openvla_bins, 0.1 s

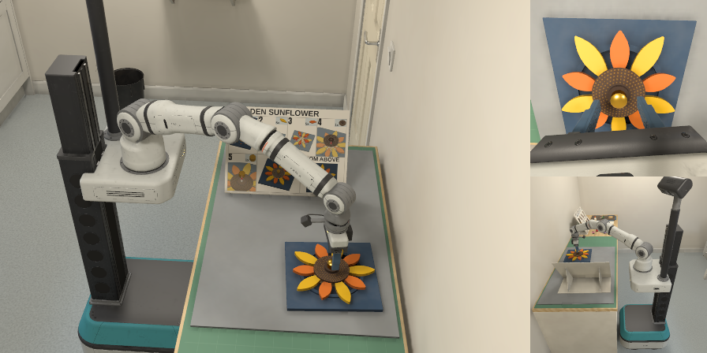R 197 236 1754, -1 79 61, -10 -61 79, 60. Base. Camera 1339, 1 -79 -61

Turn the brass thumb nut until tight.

124 115 122 128 128 128 138 128 128 128
